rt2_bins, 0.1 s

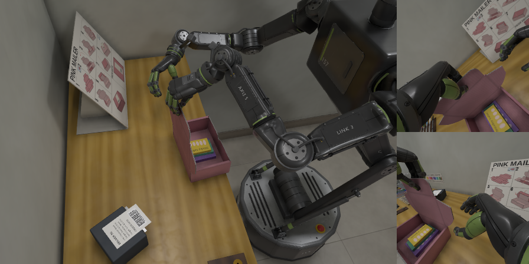R 581 -201 912, -1 77 -64, 93 24 27, 50, tips 15 15 124, 21 79 126, 4 79 125, -12 80 122, -28 82 109. L 570 -44 995, 15 1 -99, -98 14 -15, 0, tips 15 -41 123, 17 -54 125, 4 -51 125, -13 -48 121, -28 -49 109. Base. Camera 688 620 1680, -17 -62 -77, -97 23 4

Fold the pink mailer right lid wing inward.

0 143 134 128 128 126 133 97 128 128 128 128 128 128 128 128 128 128 128 128 128 128 128 129 128 128 128 128 128 255 128 128 128 128 128 128 128 128 128 128 128 128 128 128 128 128 128 128
